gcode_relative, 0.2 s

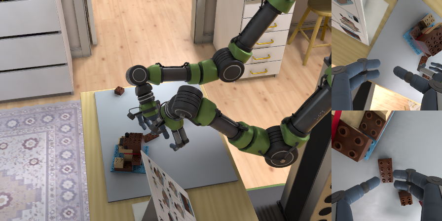R 584 -127 39, 0 0 -100, 41 -91 -1, 24, tips 0 -21 130, 12 19 131, -12 20 131. L 545 79 188, 0 0 -100, 46 -89 0, 24, tips 0 21 130, 12 -20 131, -12 -20 131. Base. Camera 733 989 1200, -14 -72 -68, -98 18 0

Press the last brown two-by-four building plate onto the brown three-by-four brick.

G4 P0
